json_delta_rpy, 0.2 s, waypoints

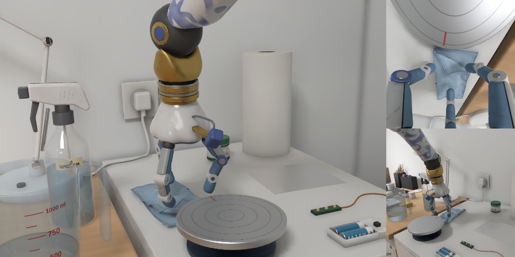R 612 249 43, 12 -4 -99, 30 95 0, 67, tips 0 -41 146, 36 21 147, -36 21 146. Camera -17 459 308, 91 -33 -25, -35 -94 -3

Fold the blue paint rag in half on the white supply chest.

{"arm": {"position": {"x": 0.2, "y": 0.2, "z": -1.9}, "thumb": {"thumb_x": 0.0, "thumb_y": 1.3, "thumb_z": 1.3}, "index": {"index_x": 0.1, "index_y": 0.1, "index_z": -0.1}, "middle": {"middle_x": -0.1, "middle_y": 0.1, "middle_z": -0.1}}}
